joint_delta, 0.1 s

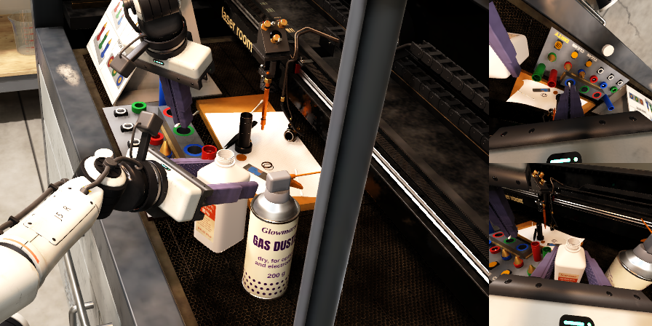R joints 81 33 -99 108 12 -31 -105, 569 63 106, 64 67 -37, 72 -69 0, 60. L joints 119 27 -117 102 -82 88 130, 480 197 124, 15 33 -93, -89 46 2, 2. Torso joints 284. Base. Camera 559 -793 726, 2 82 -57, 100 3 8

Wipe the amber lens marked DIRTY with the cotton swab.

R499500501500499501500488 L460472502369484482392498
